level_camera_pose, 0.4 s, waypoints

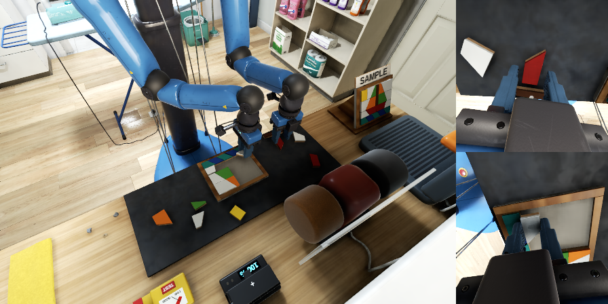R 59 612 469, 0 100 0, 48 0 -87, 25. L 196 622 538, 0 100 0, -93 0 -37, 39. Base. Camera 1449, 0 80 60, 100 0 0
R515653367500600500548500413025 L549656385500600500407500463039 B500500500

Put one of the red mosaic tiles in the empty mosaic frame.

R515656367500600500548500412019 L549659385
